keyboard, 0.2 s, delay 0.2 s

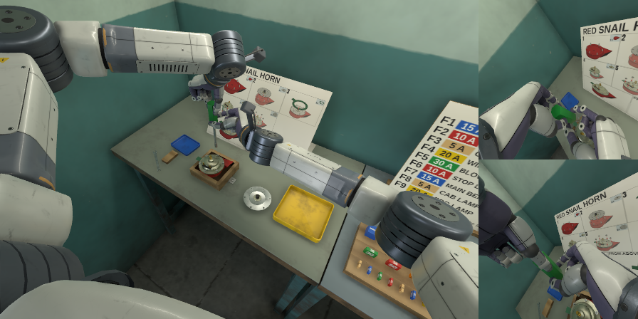R -73 431 552, -88 31 35, 37 0 93, 11, tips 15 28 124, 15 64 125, 7 44 66, -9 40 58, -21 40 53. L -80 389 555, -4 100 2, 58 4 -81, 12, tips 15 -28 124, 15 -64 126, 6 -45 63, -10 -43 56, -22 -41 51. Base. Head 24 48. Camera 646, 0 74 67, 100 0 0

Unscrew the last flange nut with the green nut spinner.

R> x11 middle 0 1 -1 ring -1 1 -1 L> z55 thumb 0 16 -3 index 1 -7 -1 middle 0 -1 6 ring 0 1 5 little 0 0 4
